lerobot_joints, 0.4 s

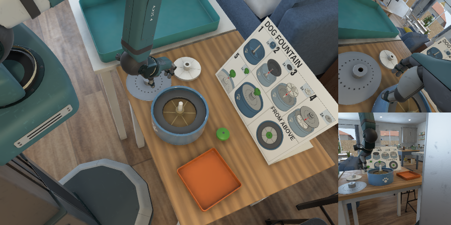R joints 0 75 120 -52 0, 457 13 116, 0 0 -100, 100 -1 0, 55, tips 15 12 125, 21 81 126, 4 82 126. Torso joints 942. Base. Camera 55 -404 921, 36 32 -88, 71 -70 3
{"j1.pos": 0.3, "j2.pos": 75.2, "j3.pos": 119.8, "j4.pos": -52.2, "j5.pos": 0.4, "grip.pos": 57, "thumb_x.pos": 15.3, "thumb_y.pos": 11.9, "thumb_z.pos": 124.5, "index_x.pos": 21.0, "index_y.pos": 81.2, "index_z.pos": 125.6, "middle_x.pos": 4.0, "middle_y.pos": 81.7, "middle_z.pos": 125.6, "t1.pos": 941.7, "forward.pos": 0.0, "left.pos": 0.0, "turn_left.pos": 0.0}

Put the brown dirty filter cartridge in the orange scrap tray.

{"j1.pos": 14.6, "j2.pos": 73.7, "j3.pos": 122.3, "j4.pos": -53.0, "j5.pos": 0.0, "grip.pos": 57, "thumb_x.pos": 15.5, "thumb_y.pos": 11.7, "thumb_z.pos": 124.5, "index_x.pos": 20.9, "index_y.pos": 81.2, "index_z.pos": 125.7, "middle_x.pos": 4.1, "middle_y.pos": 82.4, "middle_z.pos": 125.6, "t1.pos": 941.7, "forward.pos": 0.0, "left.pos": 0.0, "turn_left.pos": 0.0}
